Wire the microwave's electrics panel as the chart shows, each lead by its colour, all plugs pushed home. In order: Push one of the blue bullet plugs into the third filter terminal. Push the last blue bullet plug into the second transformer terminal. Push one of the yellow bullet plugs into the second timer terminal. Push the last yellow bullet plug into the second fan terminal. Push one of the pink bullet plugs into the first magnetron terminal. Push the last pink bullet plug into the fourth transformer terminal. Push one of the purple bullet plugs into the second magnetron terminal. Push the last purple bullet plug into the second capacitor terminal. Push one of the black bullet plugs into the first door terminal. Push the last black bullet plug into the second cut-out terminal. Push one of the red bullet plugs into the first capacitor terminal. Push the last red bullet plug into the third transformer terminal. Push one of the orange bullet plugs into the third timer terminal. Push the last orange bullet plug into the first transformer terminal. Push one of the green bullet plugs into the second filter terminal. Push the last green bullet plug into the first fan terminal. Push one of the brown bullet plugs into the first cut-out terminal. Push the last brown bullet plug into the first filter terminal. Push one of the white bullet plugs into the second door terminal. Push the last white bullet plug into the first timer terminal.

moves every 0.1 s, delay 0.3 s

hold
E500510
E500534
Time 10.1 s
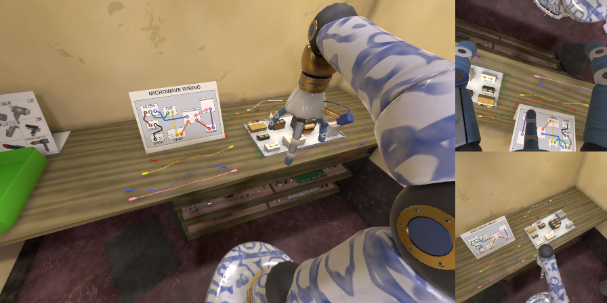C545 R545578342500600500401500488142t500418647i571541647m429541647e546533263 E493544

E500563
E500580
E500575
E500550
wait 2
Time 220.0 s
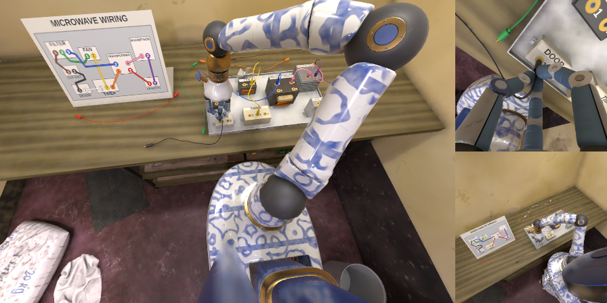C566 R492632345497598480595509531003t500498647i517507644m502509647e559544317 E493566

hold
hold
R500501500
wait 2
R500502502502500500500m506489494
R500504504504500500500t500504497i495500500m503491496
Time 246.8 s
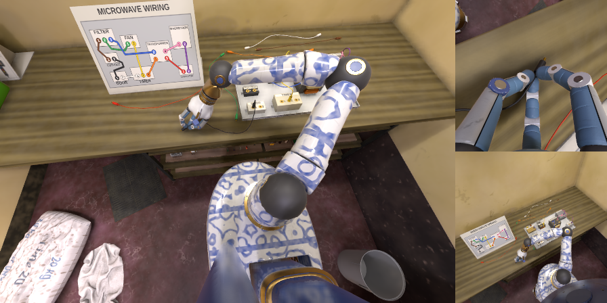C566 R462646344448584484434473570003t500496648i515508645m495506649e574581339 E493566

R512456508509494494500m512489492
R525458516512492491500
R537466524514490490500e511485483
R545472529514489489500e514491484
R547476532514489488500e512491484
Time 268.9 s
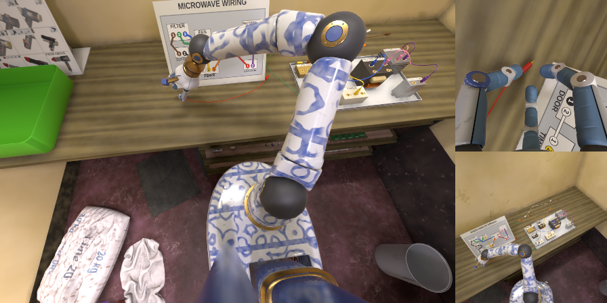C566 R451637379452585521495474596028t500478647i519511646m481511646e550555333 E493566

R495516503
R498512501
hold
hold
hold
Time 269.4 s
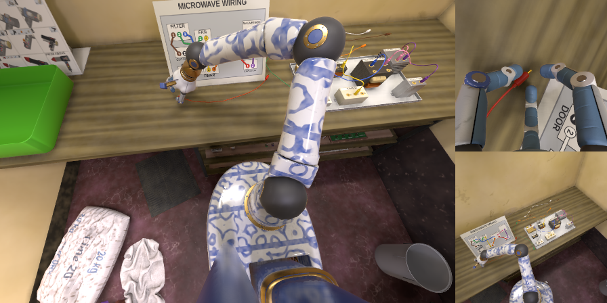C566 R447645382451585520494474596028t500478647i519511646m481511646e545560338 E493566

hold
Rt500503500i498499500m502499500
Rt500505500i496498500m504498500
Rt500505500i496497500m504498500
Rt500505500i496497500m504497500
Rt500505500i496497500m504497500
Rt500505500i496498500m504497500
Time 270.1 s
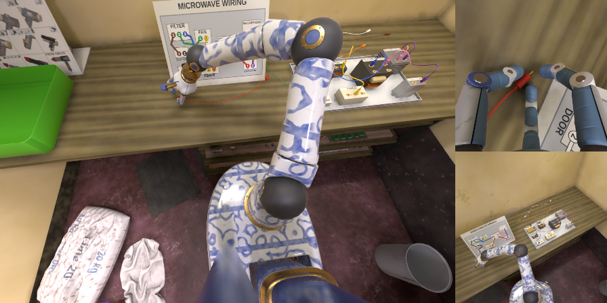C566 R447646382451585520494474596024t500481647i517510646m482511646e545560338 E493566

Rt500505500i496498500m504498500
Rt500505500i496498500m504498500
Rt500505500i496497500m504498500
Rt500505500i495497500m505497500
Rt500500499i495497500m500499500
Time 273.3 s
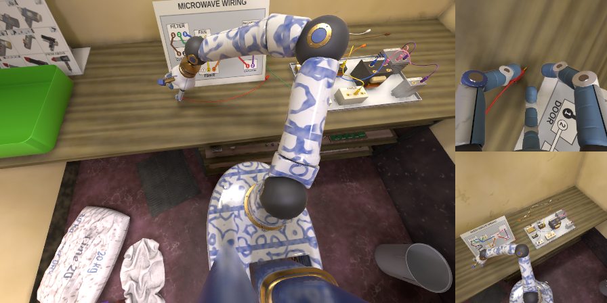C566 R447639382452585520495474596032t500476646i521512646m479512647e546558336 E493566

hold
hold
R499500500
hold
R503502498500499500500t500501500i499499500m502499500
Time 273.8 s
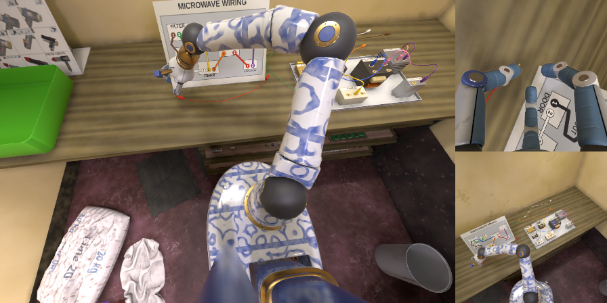C566 R447631382452585520495474596032t500476646i521512646m479512647e547556334 E493566

R508507495500497500500t500505498i493496497m507496497
R511511494500496500500t500501500i498499500m502499499
R512512494500496500500t500505498i494497497m506496497
R509509495500497499500t500499501i502501501m497501501
R505504497t500501500i499499500m501499500
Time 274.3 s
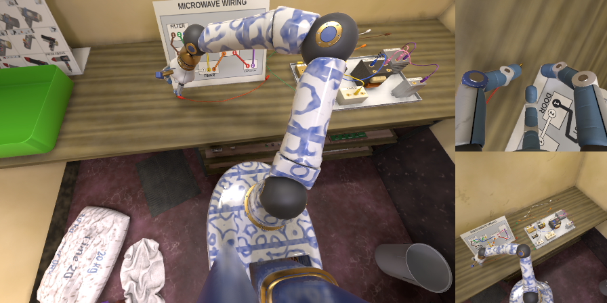C566 R448633381451585520493474596028t500477646i519511646m482511646e549556334 E493566

Rt500503499i495497498m505497498
Rt500499501i502501501m498502501
hold
R497503501
R492509505
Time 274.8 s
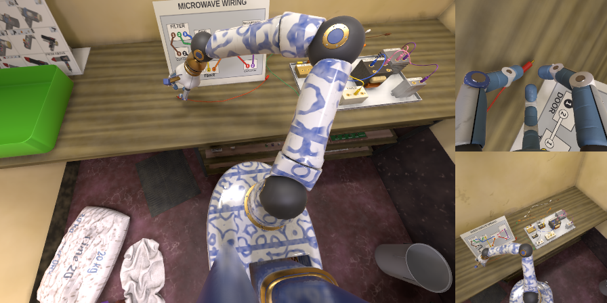C566 R452636379451585518488474596021t500480645i516509645m485508645e552557334 E493566

R489514507
R488517508
R491518506500500501500
R495518503
R499512501
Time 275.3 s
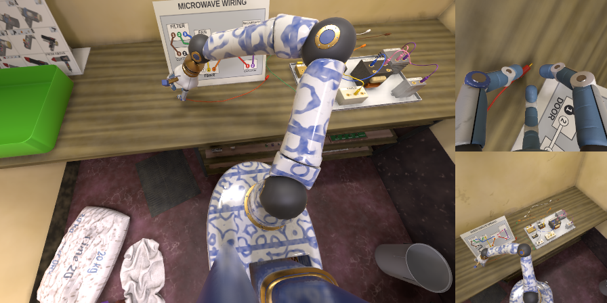C566 R449640381451585517488474596027t500478647i519511646m482511646e549560337 E493566

R500506500
R501502500
hold
Rt500498501
Rt500504501i497498501m503498501
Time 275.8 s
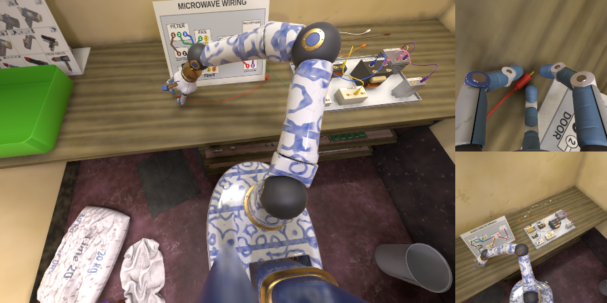C566 R446647383450585517488474596027t500479646i519511646m481511646e546563340 E493566

hold
Rt500504500i496498500m504497500
Rt500505500i495497500m505497500
Rt500505500i495497500m505497500
Rt500504500i495497500m504497500
Rt500505500i495497500m505497500
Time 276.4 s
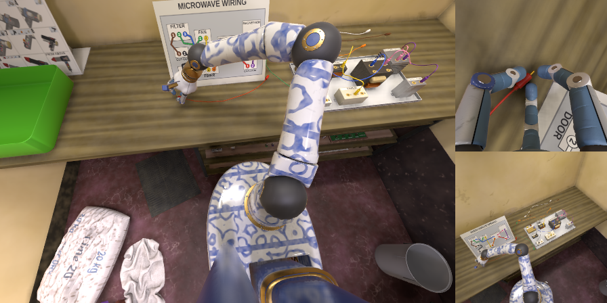C566 R447647383450585517489474596018t500484646i516509647m485509647e546563340 E493566

Rt500499500i495497500m500499500
Ri495497499m500499499
Ri494497500
Rt500505498i496498497m506496497
Rt500509497i493496495m511493495
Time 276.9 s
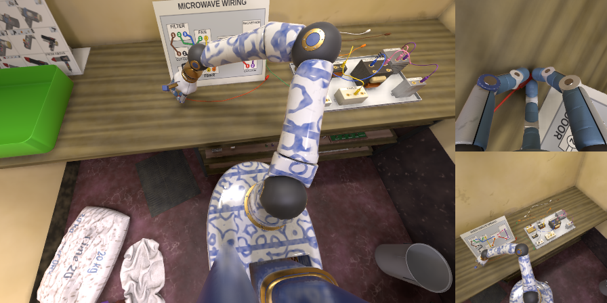C566 R447647383450585517489474596008t500488647i508505647m489508648e546563340 E493566

Rt500508497i495497495m509494496
hold
hold
Ri496498498
hold
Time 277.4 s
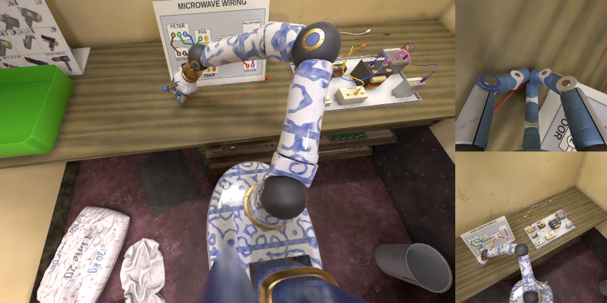C566 R447647383450585517489474596002t500490646i504502645m491507647e546563340 E493566

hold
R503499491500498499500
R506499482500495499500
R508499475500490498500
R509499473500484497500
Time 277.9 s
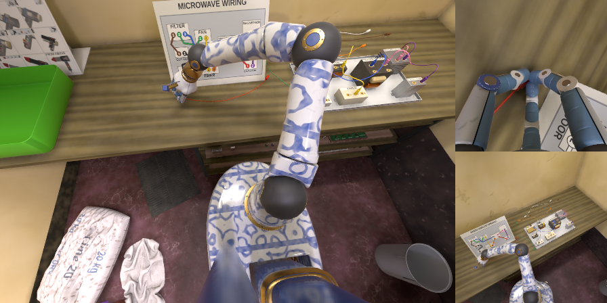C566 R447647382450585517488474596002t500490646i504503645m491507647e546563340 E493566

R510499471499480497500
R510499472499479497500m506493496
R509499473499479498500
R509499473499479499500
R509499473499479500500e517521506
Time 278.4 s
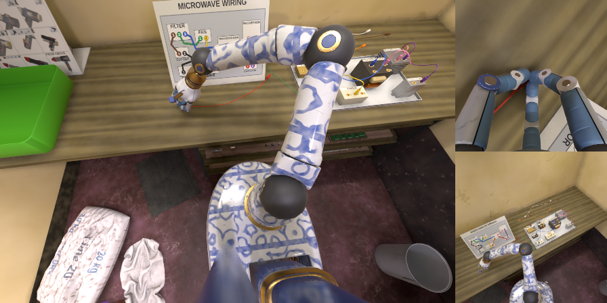C566 R451647368451587505464475590002t500490646i504502645m491507647e553564339 E493566

R509500472498479501500e515521506
R509500473498479502500e513520505
R509499473499480502500e512520505
R508499477499483502500e510517504
R506500482498486502500
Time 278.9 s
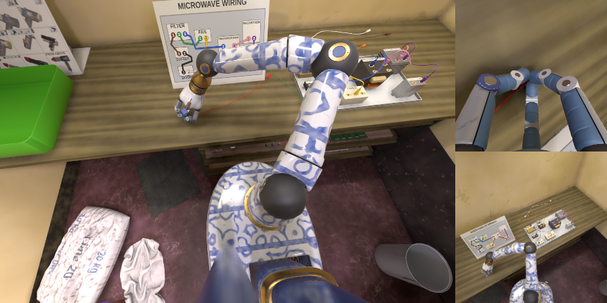C566 R456646353453587486433476570002t500490646i504502645m491507647e561572341 E493566

R503501489499492501500
R501500496
hold
R500500501499500500500
hold
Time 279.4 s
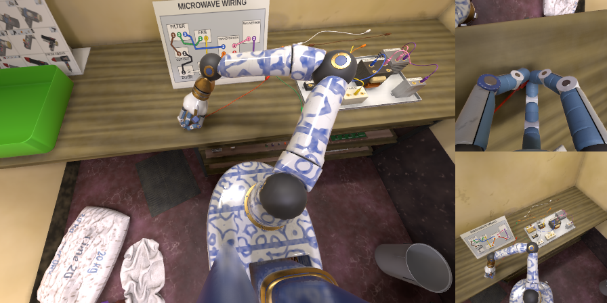C566 R459646344455585474419474553002t500490646i504502645m491507647e566580342 E493566

R500500500
Rt500504498i497498498m504494497
Rt500501499i499499499m501498499
Rt500499500i501500500m499500500
Rt500499500i501501500m499501500
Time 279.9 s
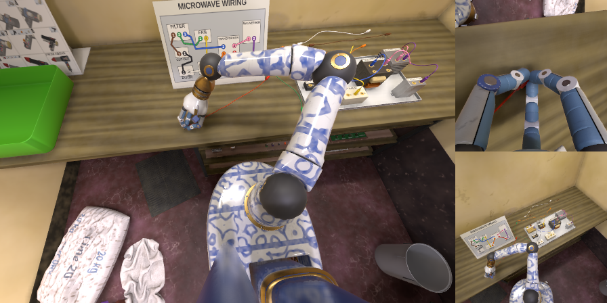C566 R460646344455585473419474553002t500490646i504502645m491507647e566580343 E493566

Rt500499500i502501500m499501500
Rt500498500i503502500m498501500
Rt500495500i507504501m495502500
Rt500489500i513507501m491504499
Ri512507501
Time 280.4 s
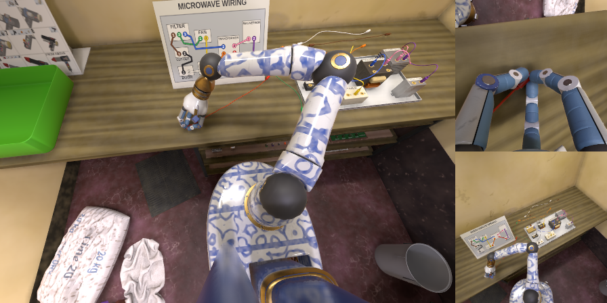C566 R460646344455585473419474553006t500487647i506503645m489508647e566580343 E493566

Ri509505501m494503500
Ri505503501m497501500
Rt500499500
hold
R500499500
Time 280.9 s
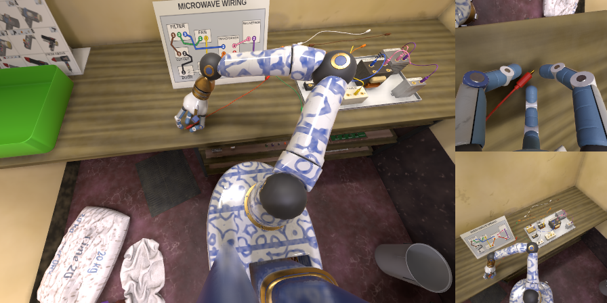C566 R460646344455585473419474553030t500476647i519511646m480512646e566580343 E493566

R500498500
R500493500501500500500
R500487500501500499500
R499484499502500496500
R499483499503500494500
R499481499505500492500
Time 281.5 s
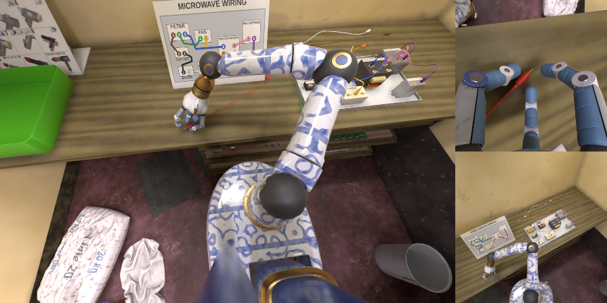C566 R460644344455586474419474553032t500476647i521512646m479512646e566579342 E493566

R499479499505500491500
R499480499505500491500
R499483499504500492500
R499489499503500495500
hold
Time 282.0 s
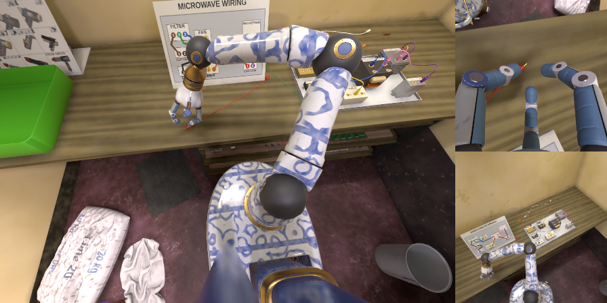C566 R459635344467592480417481552032t500476647i521512646m479512646e560568339 E493566

hold
hold
R501499501
R503494503500503501500
R506485506501507501500
R509474508502512502500
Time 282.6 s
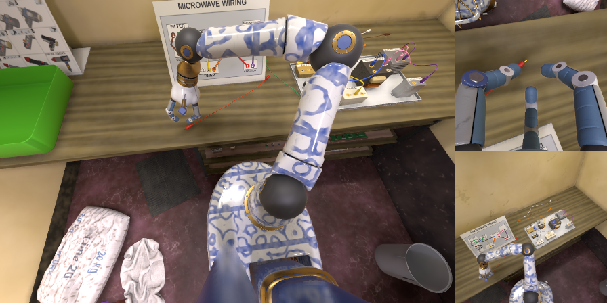C566 R459631344472595484415484551032t500476647i521512646m479512646e556562337 E493566

R512464510503517502500
R516456510503521502500
R517451507503525503500
R517449503503528503500e511465450
R515451498502530502500e503463443
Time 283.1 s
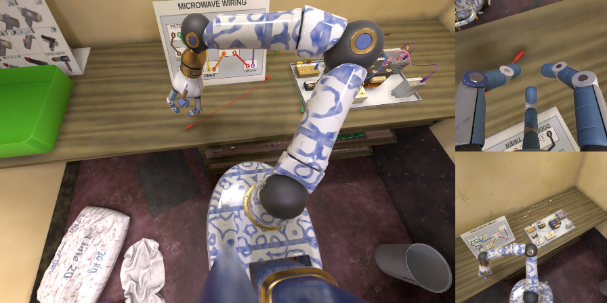C566 R463621347468594491425481564032t500476647i521512646m479512646e561556330 E493566

R511457493501532501500e493463439
R505466490501533500500e481466438
R499478488500533499500e469470442
R493492488497534498500e458475448
R488507490495534497500e449480458
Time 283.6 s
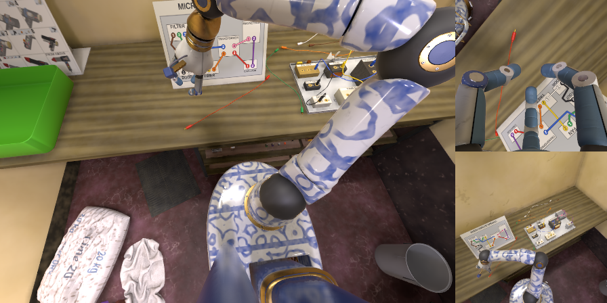C566 R471595349465593513468475591032t500476647i521512646m479512646e565538303 E493566

R486520494494533496500e443487470
R486532498492532496500e442493482
R488541501491531496500
R491546503490529496500
R495547504490528497500e454506512
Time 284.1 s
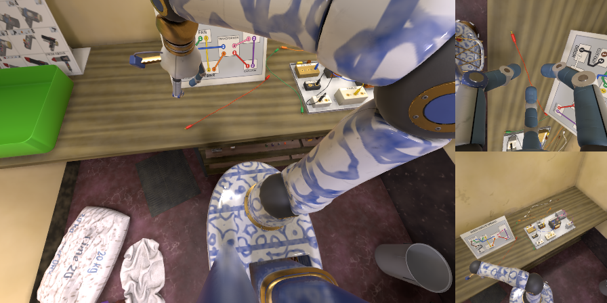C566 R468593344482595526526479594032t500476647i521512646m479512646e542526278 E493566

R498545504490525497500e463508517
R501541504490522498500e471509520
R501534502492518498500e478508517
R502526501494513499500e485506514
R502516500496508500500e491504509
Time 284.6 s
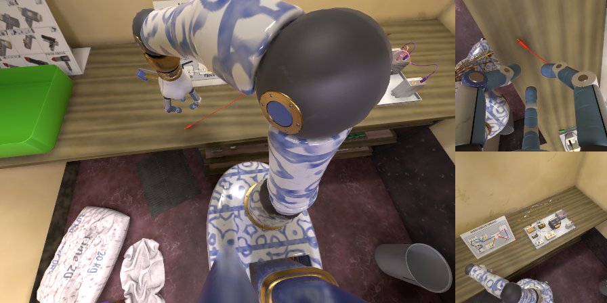C566 R464617345500599513570491571032t500476647i521512646m479512646e516528280 E493566

R501507500498504500500e497502504
hold
hold
hold
hold
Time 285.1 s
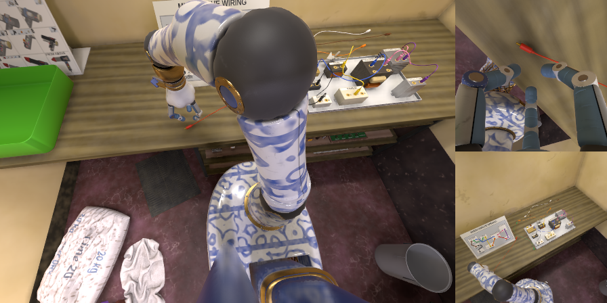C566 R465629345504600502583496555032t500476647i521512646m479512646e508531287 E493566

R500510500
R501520500t500504499i495498499m504498499
R501524501t500501500i499500500m501499500
R500520501t500503499i497498499m503498499
R500513500501500500500t500499501i501501501m499500501
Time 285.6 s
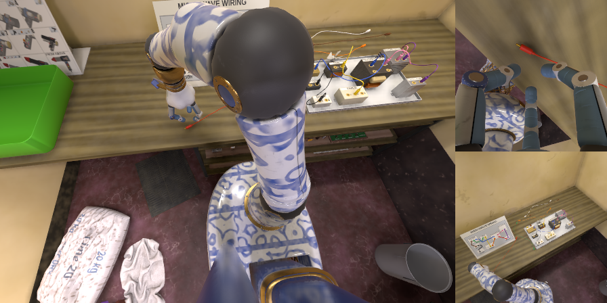C566 R465631345504600502583496555032t500476647i521512646m479512646e508531287 E493566

hold
hold
Ri501500500
Rt500488500i498498500m503498500
Rt500487500
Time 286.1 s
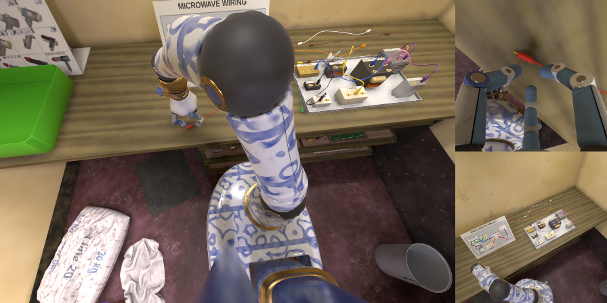C566 R465638345504600503583495555029t500477647i519511647m480511647e504533289 E493566

Rt500487500m503499500
hold
hold
hold
hold
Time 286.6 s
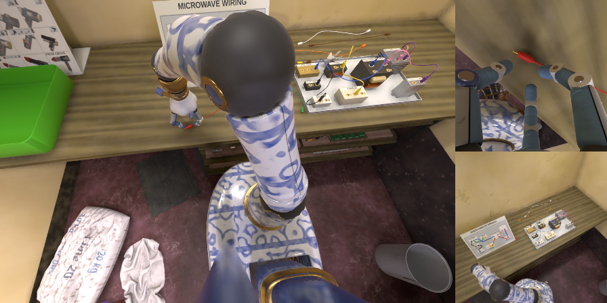C566 R465638345504600503583495555035t500463647i517510647m483510647e504533289 E493566

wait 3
R500505503500497500500
R499510506500495500500
R499515507500494500500
R499516506500494500500
R500515504
R500511502500499501500
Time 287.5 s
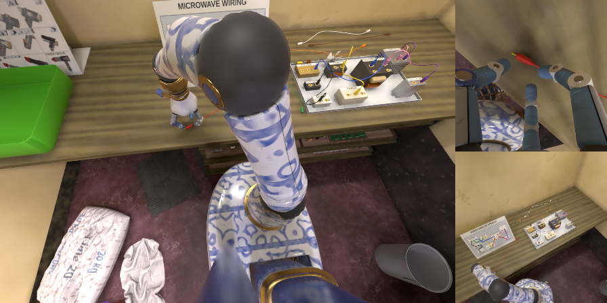C566 R465640347504600503581495558036t500461647i517510647m483510647e503533290 E493566

R501507500t500499499
Rt500499499
Rt500500499
hold
Rt500499500i493496500m507496500
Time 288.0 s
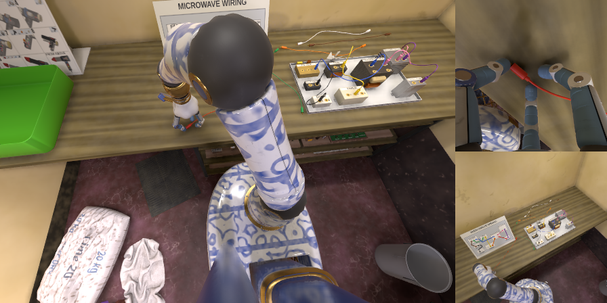C566 R464647348503600503578496563036t500461647i517510647m483510647e500536294 E493566

Rt500501502i493496501
Rt500502502i493496500m507496500
Rt500503503i493497500m507496500
Rt500503502i493497500m506496499
Rt500502501i495497499m503498499
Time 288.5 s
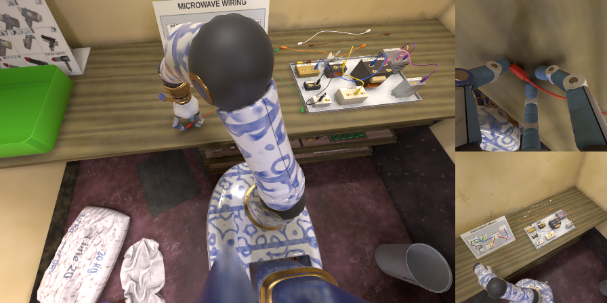C566 R464647348502600503578496563029t500460646i512507648m489507647e500535294 E493566

Rt500501499i499499499m501499499
Rt500500497m500500499
Rt500499496
Rt500499497
Rt500499499
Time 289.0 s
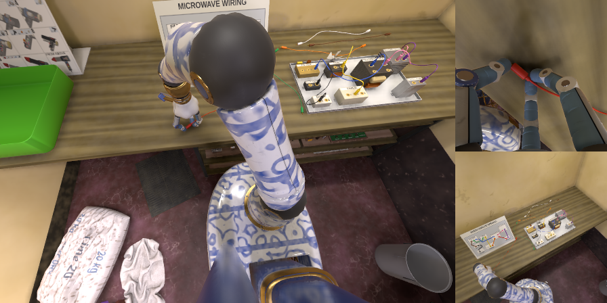C566 R464646348502600502578497563020t500462647i506504647m493504647e501535294 E493566

Rt500501502i501502500m501501500
Rt500502504i501503500m502502500
Rt500504505i502504500
R501501501497500503500t500504504i500502500
R502502502493500507500i499499500m500499500
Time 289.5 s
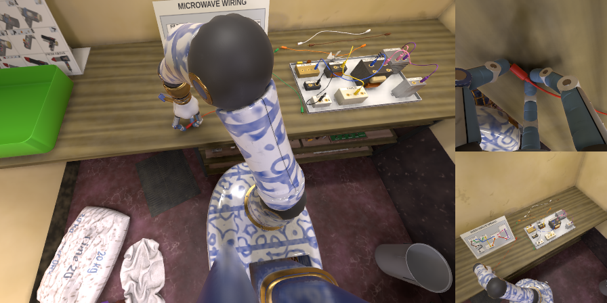C566 R464647348503600503578496563021t500461645i507503646m492503646e500536294 E493566

R503502503489500513500t500500499
R503502503486500518500t500498497i499498500
R504501502483501521500t500493496
R503501502481501523500t500497498i499498500m500499500
R502501503481500524500
